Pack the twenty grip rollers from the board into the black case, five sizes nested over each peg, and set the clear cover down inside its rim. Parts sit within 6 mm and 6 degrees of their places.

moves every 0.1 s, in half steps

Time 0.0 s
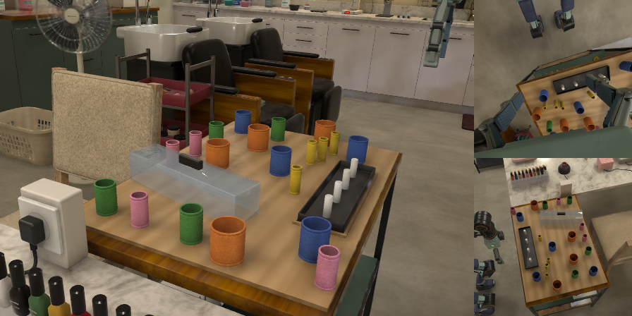C522 R608535484500600500454500411138e678445433

hold
B504502501
B515506502
B529512504
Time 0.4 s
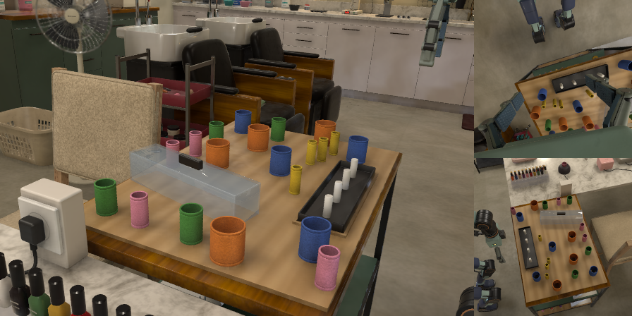C522 R604535484500600500454500411138e675445434

B542517506
B550521507
B553522507
B551521507
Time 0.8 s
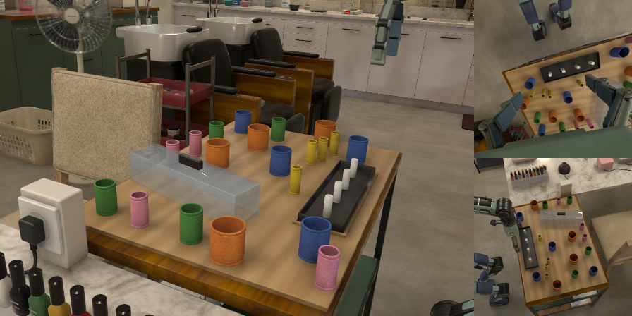C522 R579535485500600500456500410138e653445435

B545519506
B535515505
B521509503
hold
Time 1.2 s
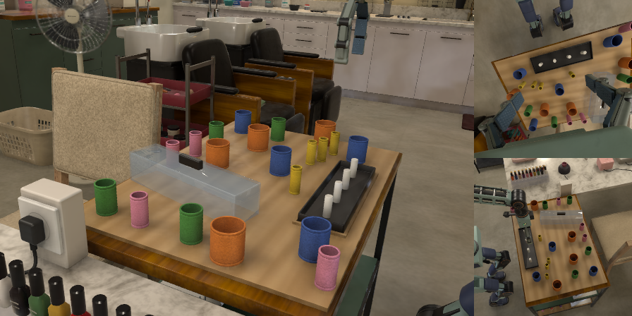C522 R564535484501600500457500410138e636445436

hold
hold
hold
hold
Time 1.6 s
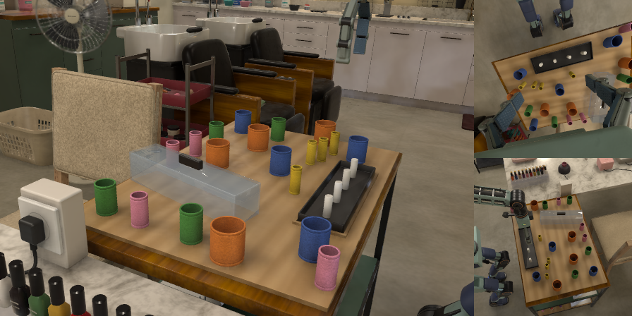C522 R565535484500600500457500410138e637445436

hold
hold
R502506508502504499500
R507516524508510498500
R512528546513520495500
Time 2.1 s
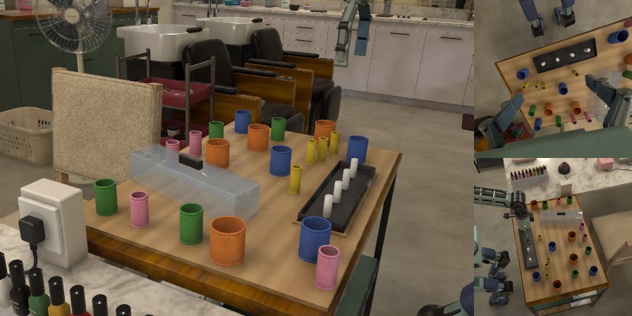C522 R566537488501600504452504412138e636445436

R518538564518528495500
R525546580523534496500e488504523
R528552590529538498500e489506529
R530558598532540500500e486508533
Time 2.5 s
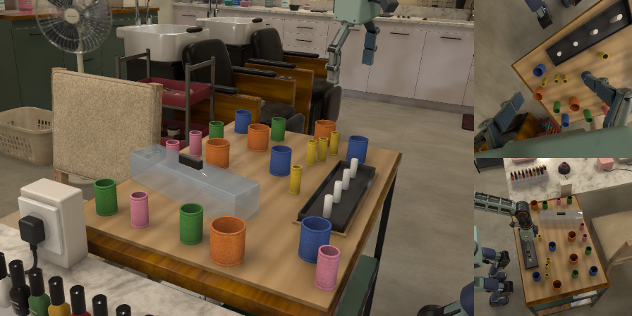C522 R571548505507598520432519430138e632446441

R526560598532538505500e486510536
R525560596532536512500e490510540
R520560588529534515500e496512541
R514560573525530520500e500512544
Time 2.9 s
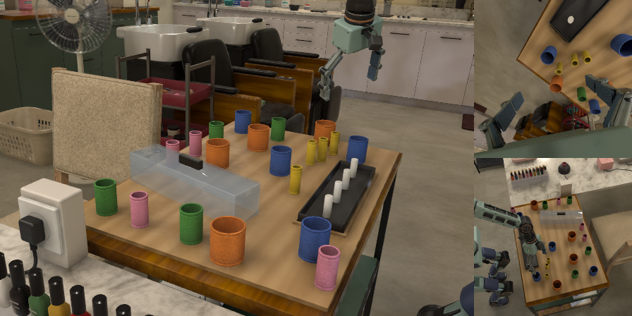C522 R576561525507592538414525455138e630449451

R505558557518526524500e503512542
R499556542513522527500e507512540
R493550529509516527500e509510536
R491542517503512526500e511508531
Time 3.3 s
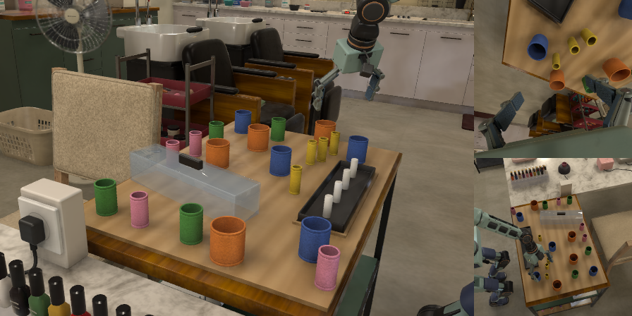C522 R575573533497590544405511471138e630452460

R491534508501510522500e510508526
R492526502500508516500e509506520
R495516498499504510500e506504510
hold
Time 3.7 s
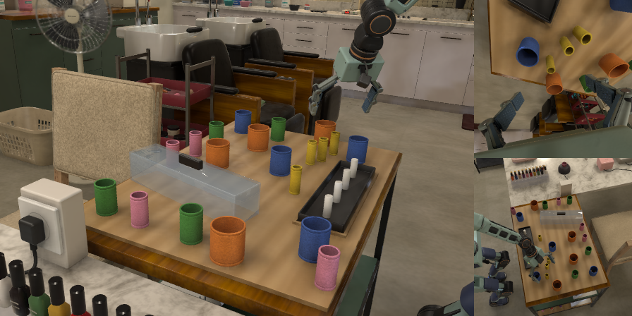C522 R574577534489589544403500476138e632453464

hold
hold
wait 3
R503500501
hold
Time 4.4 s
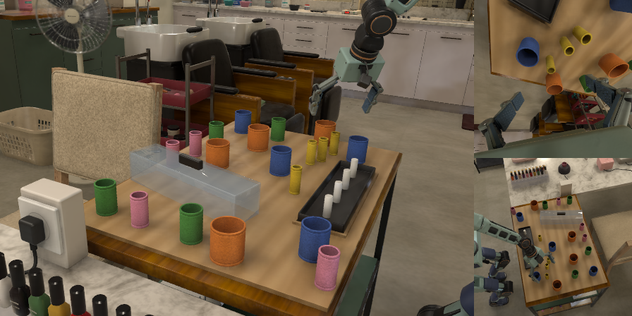C522 R574577534489589544403500476138e632453464

hold
hold
R500504500500500500460
R500510500500500500460
R500514500500500500460
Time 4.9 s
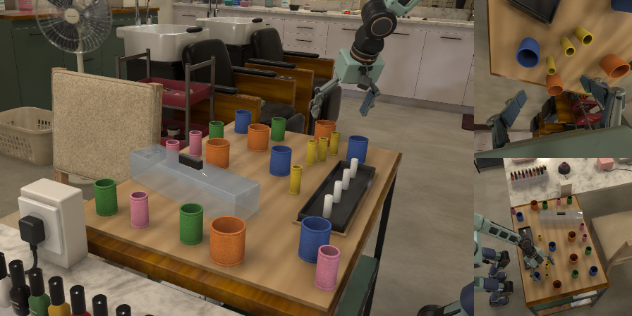C522 R574579534489589544403500476120e632454465

R500516500500500500460
R499516498500500500460
R499514498500500500460
R500510500500500500460
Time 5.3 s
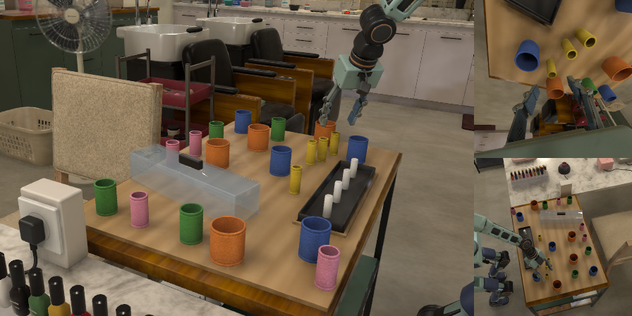C522 R574582534489589544403500476063e630455466

R500504500500500500470
R498502501
hold
R500500500
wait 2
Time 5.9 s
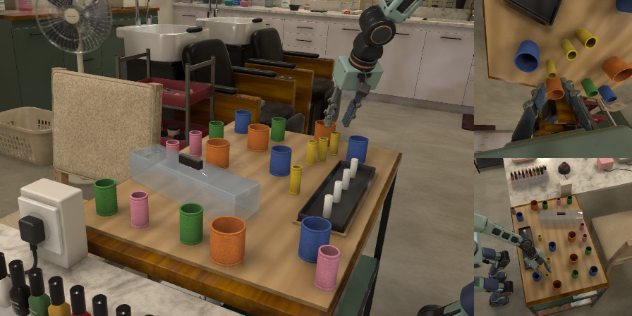C522 R574582534489589544403500476040e629455466

hold
R499508503
R496518505
R496524505
R498528501
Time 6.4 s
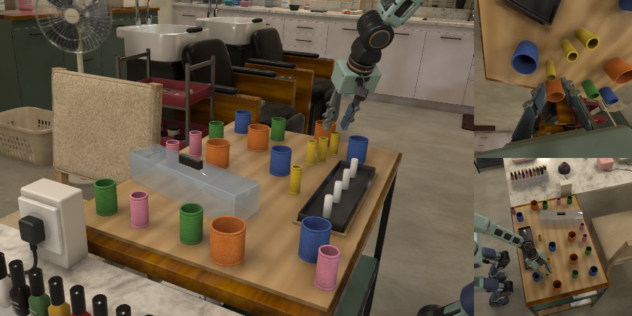C522 R573586535489589544403501476040e627456468

R500536500
R500542500
R500536500
R499524498501500502460
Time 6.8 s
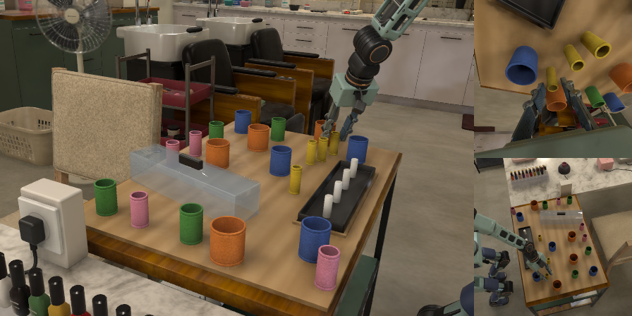C522 R573594535489589544403500476040e622460471

R502512499
R500506500
hold
hold
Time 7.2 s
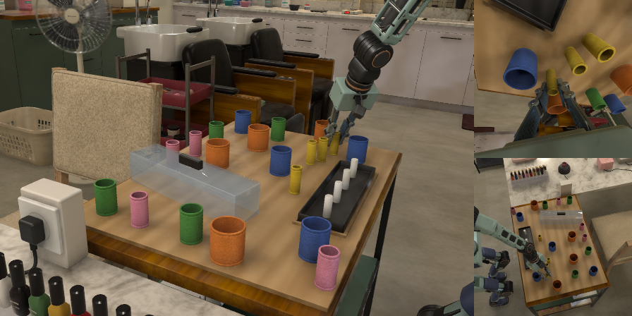C522 R573595535489589544403500476022e621460471

R500474500
R500448496e539476485
R503428477500504500500
R507424455499510498500
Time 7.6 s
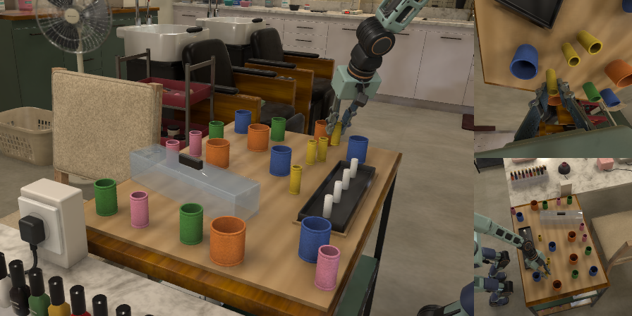C522 R574586533489589545403500477022e627456467

R507442427499514498500
R508468408500516500500
R509488398500518500500
R511496397499518498500
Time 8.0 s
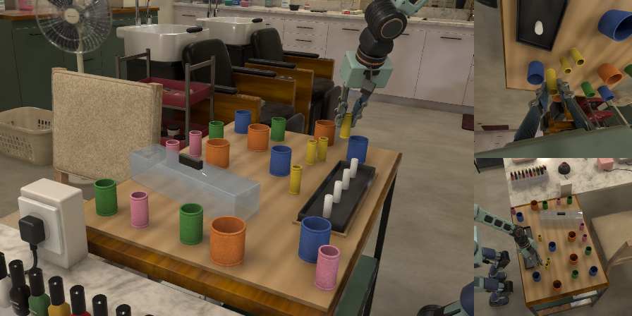C522 R575577514494589546401500488022e631449452

R510504407497516499500
R508508422497514499500
R505510444
R503512464500504500500
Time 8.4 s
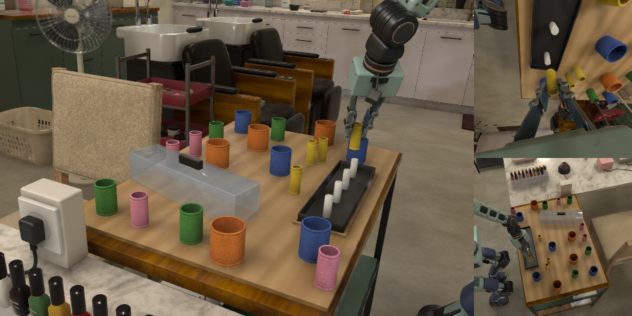C522 R577578498499589546400500497022e631447445

R502512483
R501512493
R500508500497500499500
hold
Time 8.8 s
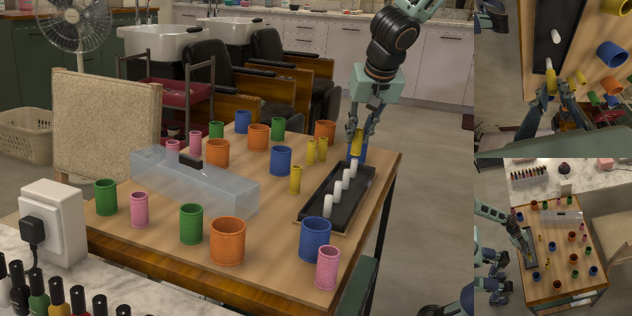C522 R577580495499589545400500498022e629448446

hold
hold
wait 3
R502504499
R501508497
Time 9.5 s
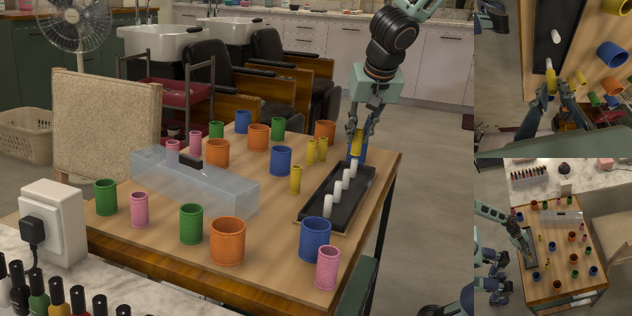C522 R577580495499589545400500498022e629448446

R501508497
R499506498
R500508500
R500508500
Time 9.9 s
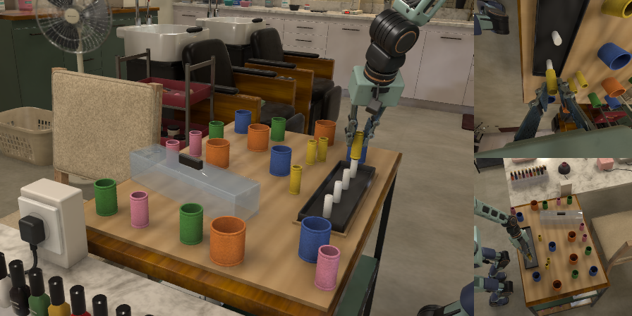C522 R577582495499589545400500498022e628448447

R500512500
R499516498
R500526500
R500534500e476514527
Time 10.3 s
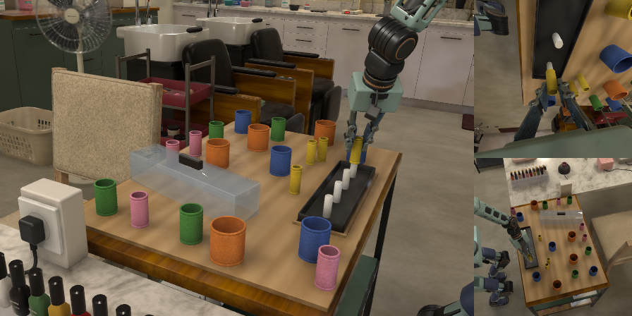C522 R577586495499589545400500498022e625450449

R500538500e474518531
R500536500
R500526500
R500514500
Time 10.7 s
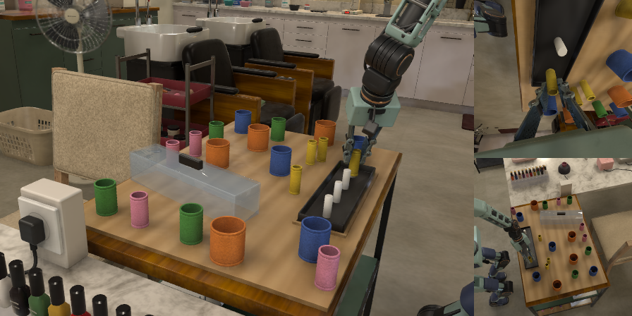C522 R577593495499589545400500498022e620453455

R500506500
R500502500
hold
hold
R500500500500500500513
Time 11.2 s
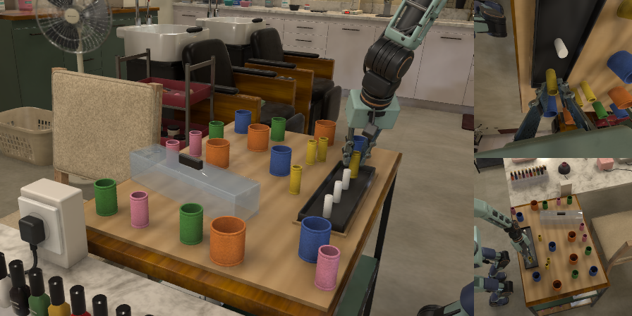C522 R577594495499589545400500498022e619453455

hold
hold
hold
R500486500
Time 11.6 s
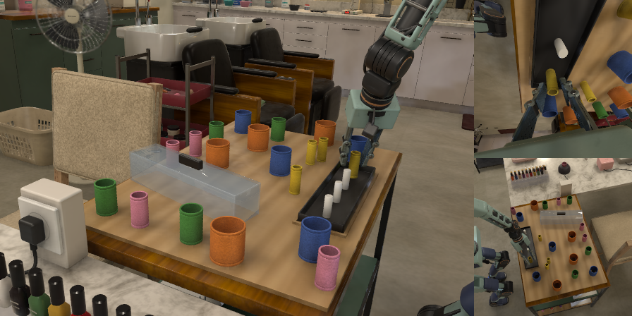C522 R577594495499589545400500498035e619453455

R500460500
R499442503
R497442506
R491458517500506500500
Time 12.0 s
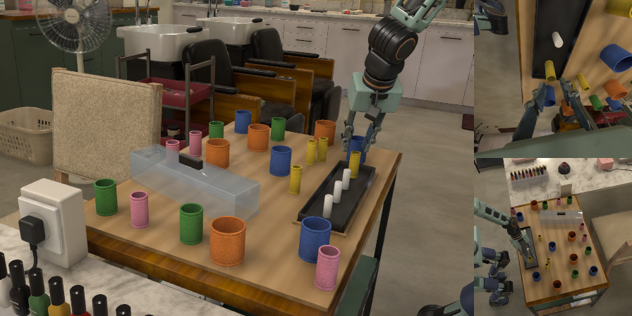C522 R577583496499589545400500498035e627449449

R485478527497514499500
R481492536496524500500
R478498542496532500500
R477500545494536501500
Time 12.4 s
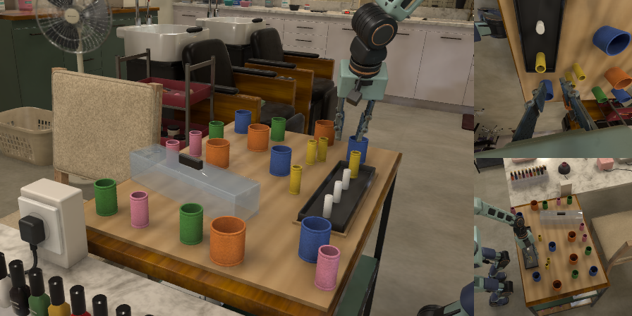C522 R573580503506590542401500515035e624451453

R477500545494536501500
R479500544495536503503
R476500543495536503500
R478500542495534503504e479530544
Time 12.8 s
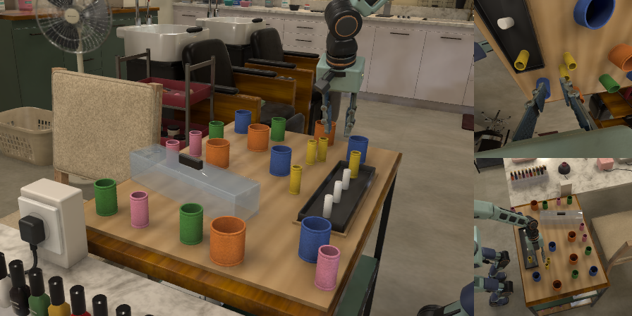C522 R568580512516593534409500541035e618457463

R479502540495530503500
R481504536498524504500
R484504528499518503500
R491504517
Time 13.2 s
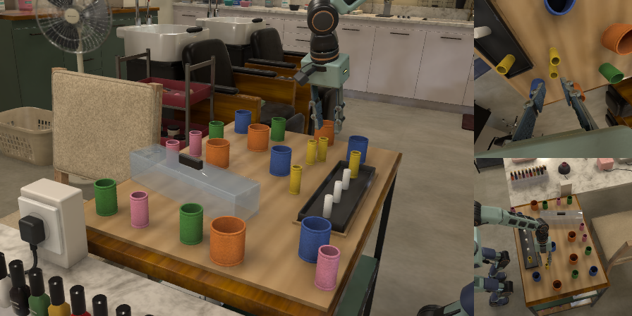C522 R564581520520594528419501558039e614462470

R496508509501502502500
R498508505
hold
hold
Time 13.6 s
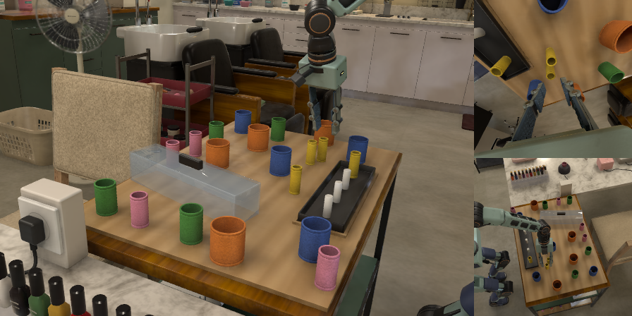C522 R564583521520594528419500559039e614463471

hold
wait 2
R499516498
R501534497
R501548497
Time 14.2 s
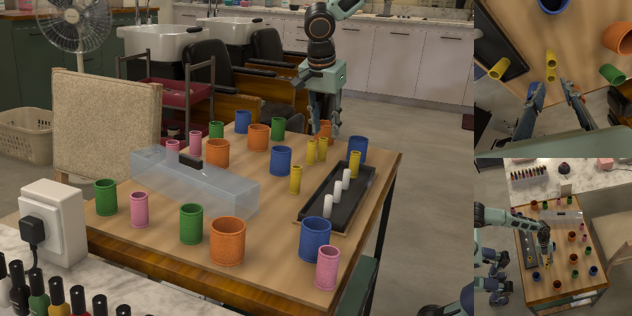C522 R564586521520594528419500559039e612465472

R502550499
R500542500
R500528500500500500461
R500514500
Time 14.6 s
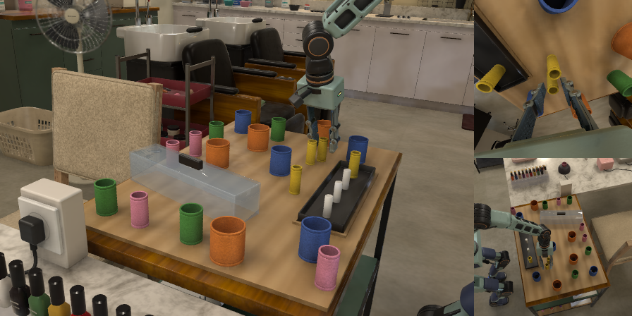C522 R564595521520594528419500559039e608468474

R500506500
hold
hold
hold
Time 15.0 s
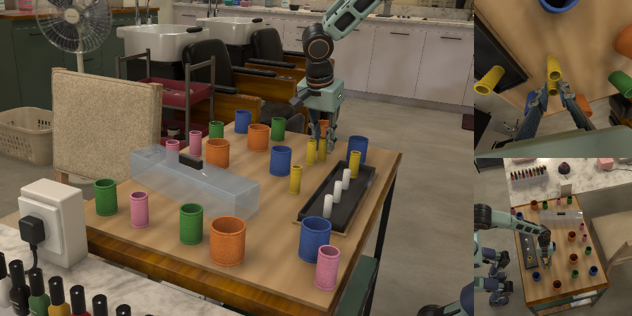C522 R564596521520594528419500559022e608469475

hold
hold
R500474496500498500500e516488496
R500448488500494500500e528472484
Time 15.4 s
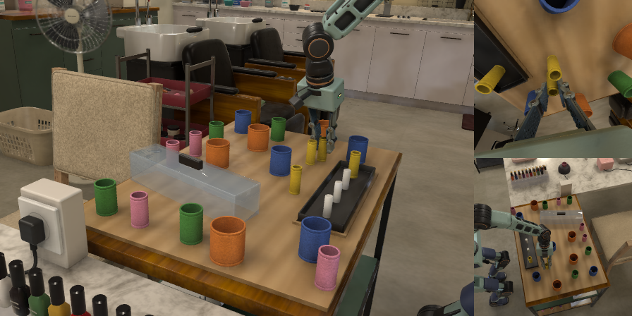C522 R564594520520594528419500558022e609468474

R505432472500482500500
R507436452500470500500
R507448436499464498500
R511466430499464498500
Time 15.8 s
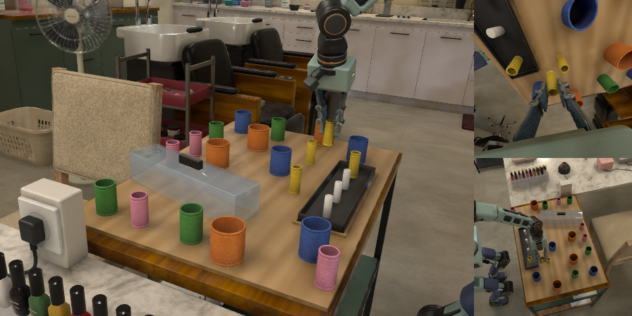C522 R565580511514594532409499541022e618457464

R510486428499466498500
R510494425499464498500
R509498423499464498500
R509500423497464499500
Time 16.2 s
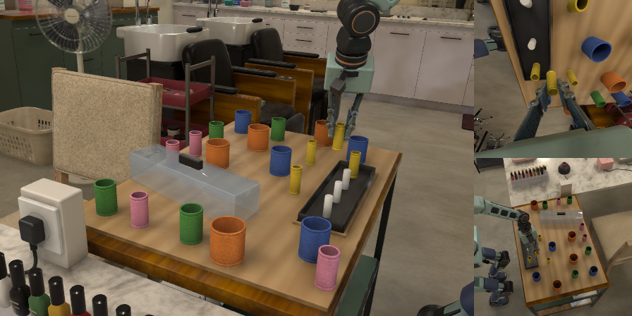C522 R567578495505594535401500515022e625451453

R509502426497468499500
R510504432497474499500
R507508448499482498500
R504510466500490500500
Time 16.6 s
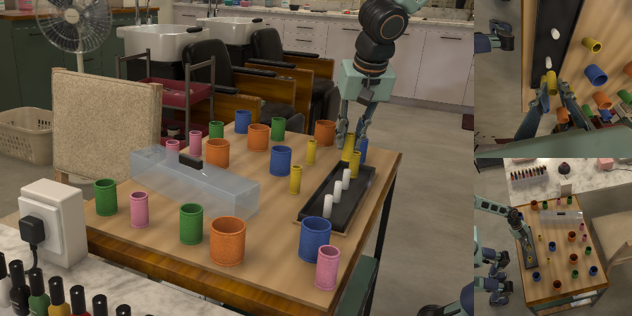C522 R569579481498594535400500495022e629448445

R500512484
R500512496
R500508500497500499500
hold
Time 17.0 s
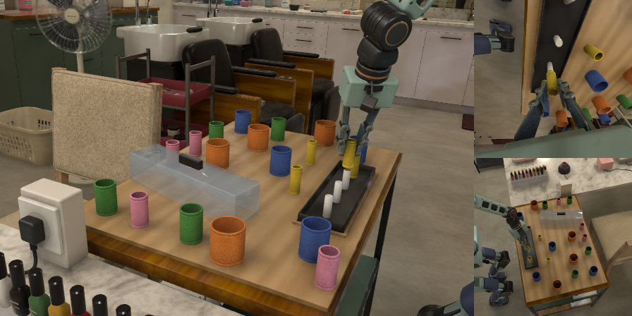C522 R569581478498594534400500493022e628448445

hold
hold
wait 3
R501504497
R500508496503500501500
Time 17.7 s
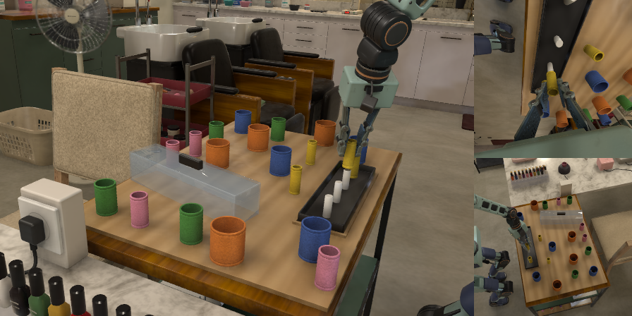C522 R569581478498594534400500493022e628448445

R501510497
R500508500
R500510500e494506515
R500516500
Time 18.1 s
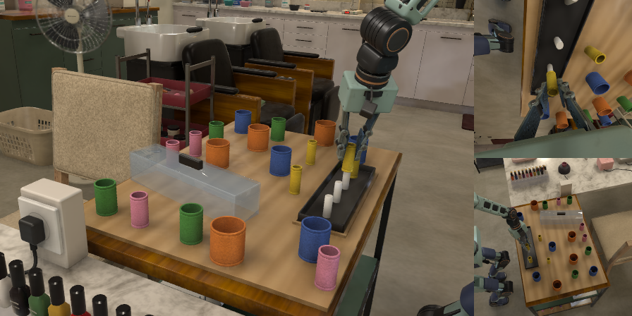C522 R569584478498594535400500493022e626449447

R501526502
R499536498
R499538498
R500536500
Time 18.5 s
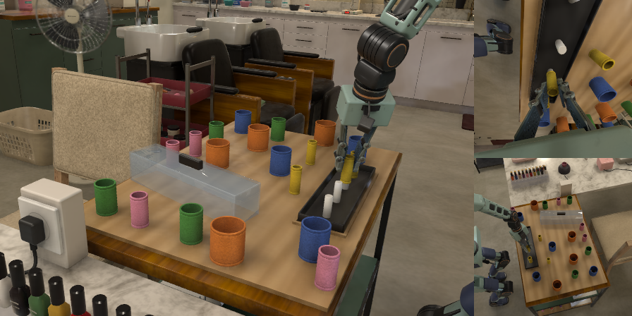C522 R569591478498594535400500493022e621452451

R500526500
R500514500
R500506500
hold
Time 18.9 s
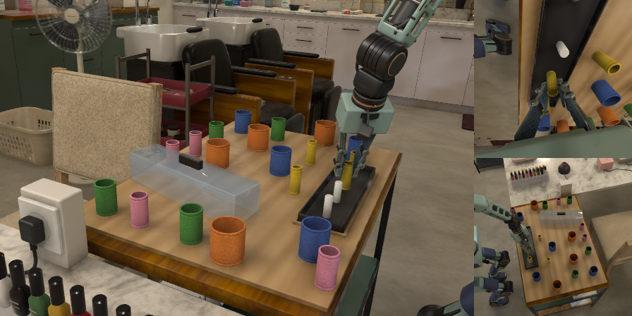C522 R569594478498594535400500493022e617453453

hold
R500500500500500500513
hold
hold
hold
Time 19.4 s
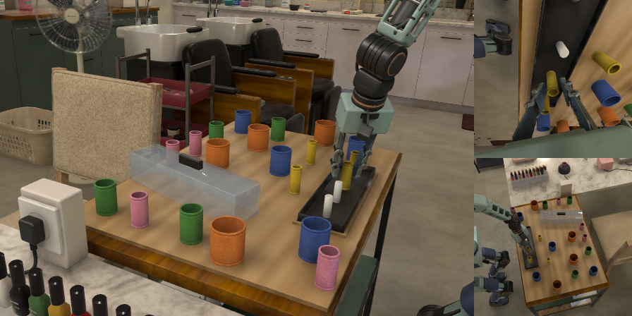C522 R569594478498594535400500493035e617453453

R500488500
R500464500
R501444502
R498440505
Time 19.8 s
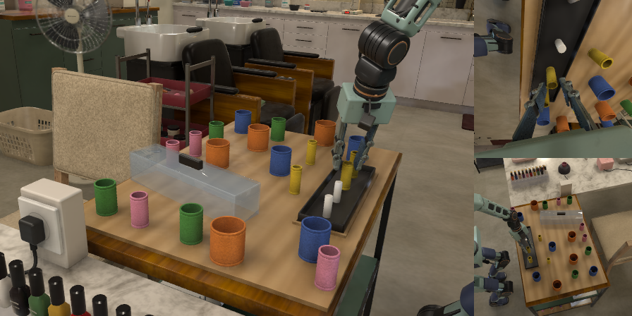C522 R569587478497594535400500493035e623450449

R494454517
R487474535502500499500
R479490556504500500500
R472498576507500501500
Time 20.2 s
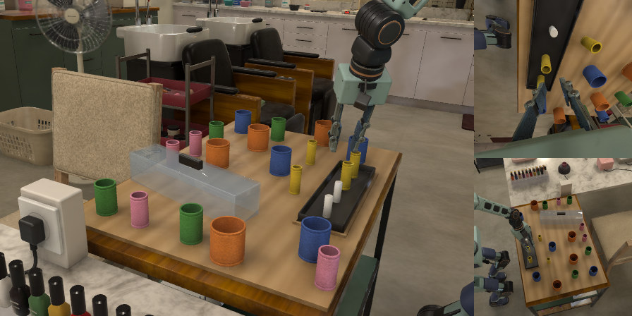C522 R567581485497593536400500493035e626449449

R466500590509500500503
R463500597512500500500e475524549
R465500593510500501500e478524547
R472500580508500502500e480520537
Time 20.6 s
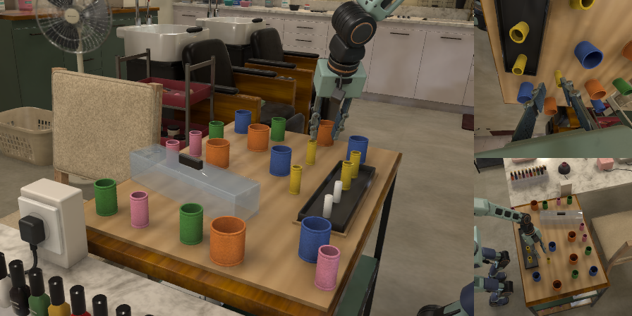C522 R559581505498591542400500494038e621454459

R477502561507498501500e483516526
R483504539505498502500e488512519
R491504526
R497506511
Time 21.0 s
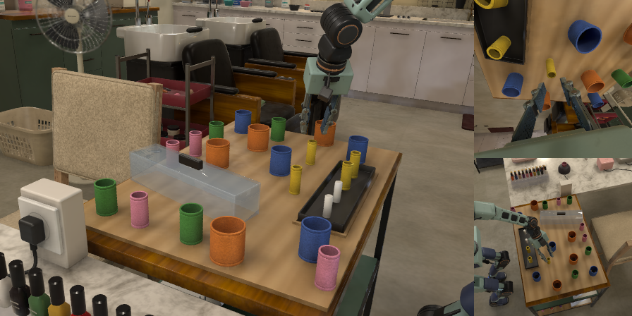C522 R555582515497589545400500493038e618457464

R498506504
hold
hold
R500500500
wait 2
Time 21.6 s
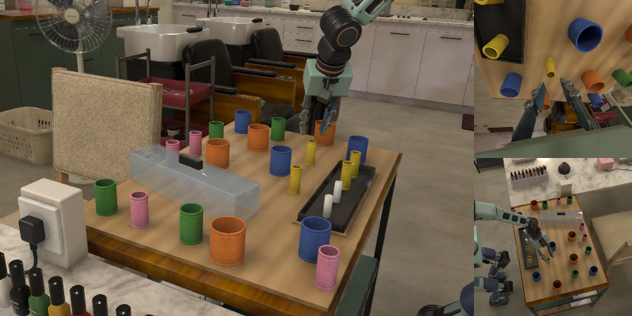C522 R555582516497589545400500493038e617458464

R499518498
R499536498
R500548500
R500550500
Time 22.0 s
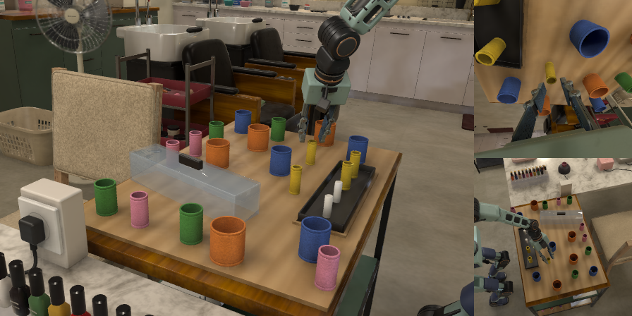C522 R555589515497589545400500493038e614460466

R500540500
R500526500500500500462
R500514500
R499508498
